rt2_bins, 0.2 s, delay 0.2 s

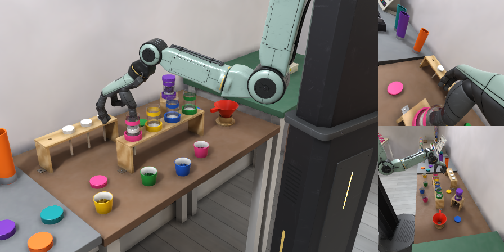R 460 308 161, 0 -1 -100, 77 64 -1, 71, tips 19 11 149, 31 100 150, 8 101 149, -13 48 80. Camera -603 738 733, 74 -49 -47, -54 -84 2

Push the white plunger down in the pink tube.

0 128 128 124 128 128 128 100 129 128 128 128 128 128 128 128 128 128 128 128
